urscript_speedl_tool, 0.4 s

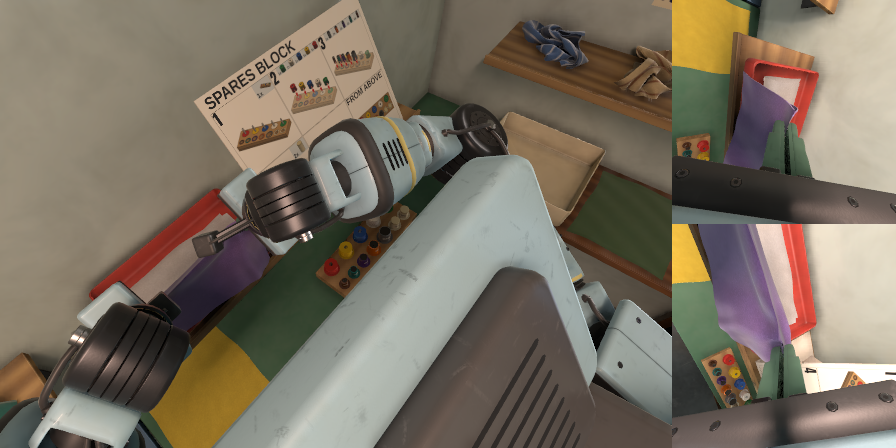R -167 460 304, -49 78 40, -60 -63 50, 2. L -288 459 151, -48 77 41, -60 -63 49, 2. Base. Camera 969, -5 84 54, 100 6 0

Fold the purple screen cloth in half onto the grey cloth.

speedl(in_tool([-0.001, 0.111, 0.078, -0.01, 0.00, 0.00]), a=5) # right
rq_move(255) # right
speedl(in_tool([-0.002, 0.111, 0.081, -0.02, 0.00, 0.00]), a=5) # left
rq_move(249) # left
set_base([0.000, 0.000, 0.000])
